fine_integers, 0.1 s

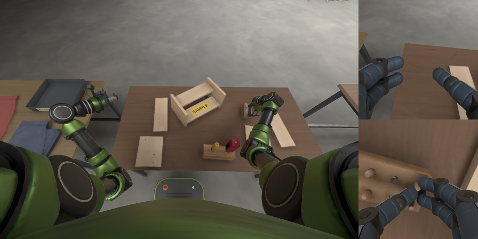R 607 -518 56, -4 -4 -100, -99 -15 5, 0, tips 0 -9 145, 12 9 147, -12 5 146. L 552 368 326, 86 0 -51, 0 -100 0, 35, tips 0 27 146, 12 -26 147, -12 -26 147. Base. Head 0 60. Camera 100 -1 857, 50 0 -87, 0 -100 0
60702,-51818,5600,23398,-20052,-113,0,0,-889,14473,1151,876,14685,-1152,489,14553,55223,36830,32630,27319,-41,15466,3546,0,2673,14561,1152,-2579,14677,-1151,-2588,14708,0,0,0,4,10505

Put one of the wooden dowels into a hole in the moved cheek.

60695,-51748,6712,23399,-20050,-114,0,0,-536,14471,1152,398,14523,-1151,510,14551,55223,36842,32626,27315,-38,15466,3551,0,2701,14567,1152,-2572,14709,-1152,-2575,14714,11,-1,1,-24,10508
